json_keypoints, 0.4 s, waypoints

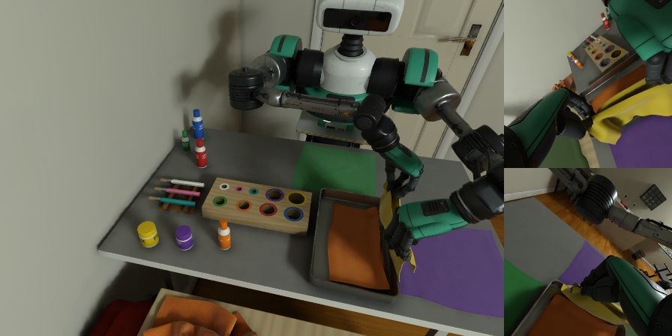R 450 172 127, 1 -1 -100, -10 99 -1, 0, tips 15 41 126, 21 53 126, 2 48 124, -13 47 122, -28 49 110. L 627 188 128, -1 1 -100, -10 100 1, 0, tips 14 -46 121, 24 -55 125, 5 -59 126, -13 -51 122, -28 -53 109. Base. Camera 1105 22 630, -75 -25 -61, -32 95 1
{"right": {"points": [448.9, 172.8, 247.0, 450.9, 162.2, 127.1, 448.9, 182.1, 126.9], "thumb": [15.1, 41.2, 125.7], "index": [21.3, 52.8, 126.4], "middle": [2.2, 47.8, 124.4], "ring": [-12.7, 46.8, 121.9], "little": [-27.8, 49.3, 109.5]}, "left": {"points": [627.2, 187.6, 247.7, 625.6, 198.3, 127.8, 627.5, 178.4, 127.7], "thumb": [13.8, -45.8, 121.3], "index": [24.2, -55.4, 125.0], "middle": [4.8, -59.1, 125.7], "ring": [-12.5, -50.9, 121.8], "little": [-27.9, -52.7, 109.4]}, "base": [0.0, 0.0, 0.000]}

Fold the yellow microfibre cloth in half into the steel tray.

{"right": {"points": [452.0, 137.5, 225.0, 453.9, 126.8, 105.1, 451.9, 146.7, 104.9], "thumb": [20.7, 86.1, 101.0], "index": [18.5, 26.2, 113.5], "middle": [4.6, 39.1, 119.6], "little": [-27.9, 49.5, 109.3]}, "left": {"points": [630.5, 153.6, 226.4, 629.0, 164.1, 106.5, 630.9, 144.2, 106.4], "thumb": [19.9, -75.6, 103.4], "index": [19.2, -35.2, 115.1], "middle": [5.0, -46.0, 119.6], "ring": [-12.5, -50.8, 121.8], "little": [-27.8, -52.6, 109.4]}}
